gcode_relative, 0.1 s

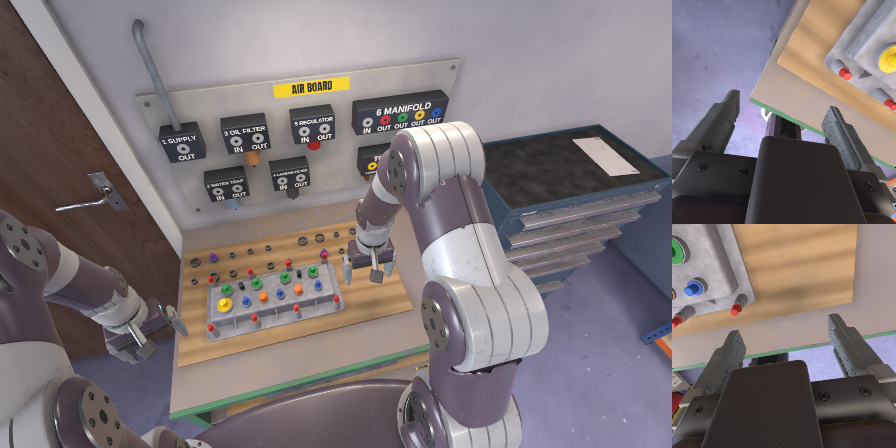R 408 -189 166, -1 -1 -100, 0 -100 1, 94. L 347 298 167, 0 0 -100, 36 -93 0, 94. Base. Camera 18 -17 854, 63 -15 -76, -23 -97 0

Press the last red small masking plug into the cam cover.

M2
